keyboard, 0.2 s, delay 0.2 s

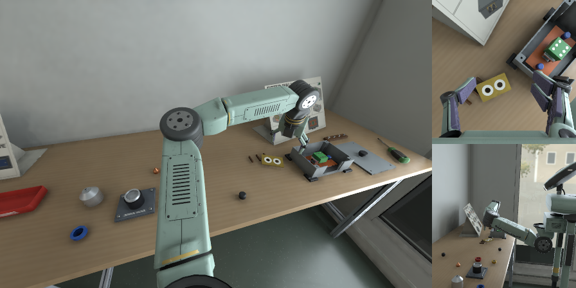R 299 393 513, 19 95 27, 83 0 -56, 104. Base. Head -16 37. Camera 491, 0 61 79, 100 0 0

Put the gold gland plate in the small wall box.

> a12 f10 w8 k3 q6 j2 z10
